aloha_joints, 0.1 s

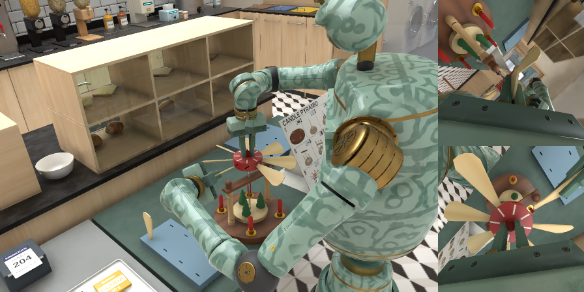R joints 81 31 -74 123 -144 131 100, 361 -97 267, 0 0 -100, 85 52 0, 17. L joints 42 26 -42 91 132 -81 76, 437 1 238, -20 -94 -29, 46 -35 82, 2. Torso joints 372. Base. Camera 129 901 853, 27 -84 -48, -96 -27 -7
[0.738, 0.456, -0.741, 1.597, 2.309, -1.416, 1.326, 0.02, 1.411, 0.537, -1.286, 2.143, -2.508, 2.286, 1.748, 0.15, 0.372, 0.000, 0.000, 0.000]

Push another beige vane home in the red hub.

[0.724, 0.462, -0.740, 1.634, 2.269, -1.381, 1.337, 0.00, 1.412, 0.537, -1.286, 2.144, -2.507, 2.287, 1.749, 0.00, 0.372, 0.000, 0.000, 0.000]
